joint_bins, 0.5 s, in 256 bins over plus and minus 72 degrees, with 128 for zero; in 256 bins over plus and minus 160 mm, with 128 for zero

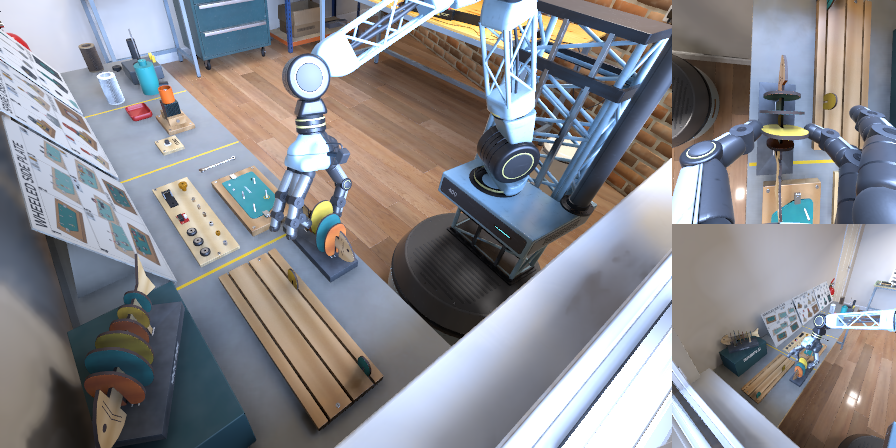R joints 23 17 17 98 20 64 -23, 698 9 883, 10 38 -92, 98 10 14, 55, tips 0 -41 176, 30 94 176, 0 37 177, -30 99 175. Torso joints 183. Camera 985 522 1439, -38 -60 -71, -86 52 2

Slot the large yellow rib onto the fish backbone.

128 129 128 130 128 126 127 67 128 128 128 128 128 128 128 128 128 128 128 128 128
